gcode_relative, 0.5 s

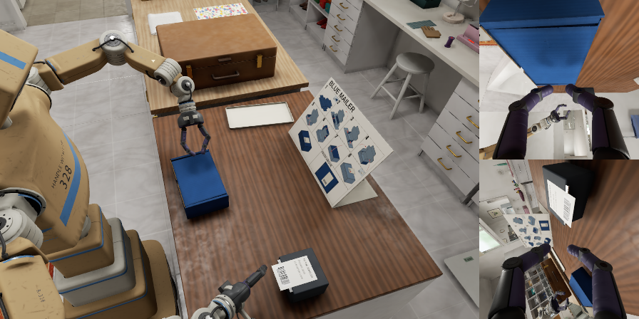R 534 -432 1004, 76 48 -44, -53 7 -84, 26, tips 0 -22 146, 0 21 146. L 492 60 1005, -1 -70 -72, 100 0 -2, 19, tips 0 18 146, 0 -17 146. Base. Camera 364 -750 1865, 22 63 -75, 94 -33 1

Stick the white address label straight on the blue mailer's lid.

T1 G91 G1 X8.2 Y-23.8 Z2.6 A-4.2 B-5.2 C-2.9 S26.1
T2 G91 G1 X0.5 Y0.6 Z-0.3 A0.0 B0.0 C0.0 S19.9
